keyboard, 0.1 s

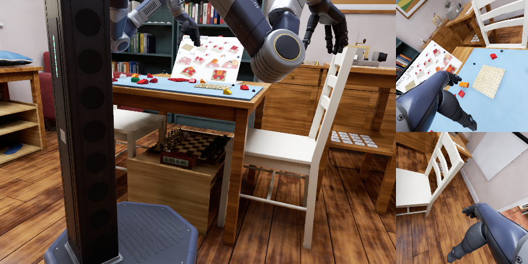R 359 -18 845, 0 100 0, 91 0 42, 96, tips 15 -12 123, 21 106 124, 4 106 125, -13 107 122, -28 104 102. L -44 -19 1336, 0 100 0, -77 0 -64, 96, tips 15 12 123, 21 -106 124, 4 -106 125, -13 -107 122, -28 -104 102. Base. Camera 912, 2 30 96, 100 -5 0

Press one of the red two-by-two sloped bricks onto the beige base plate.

L> x4 index -2 0 0 middle 0 21 -8 ring 0 21 -3 little 1 12 3
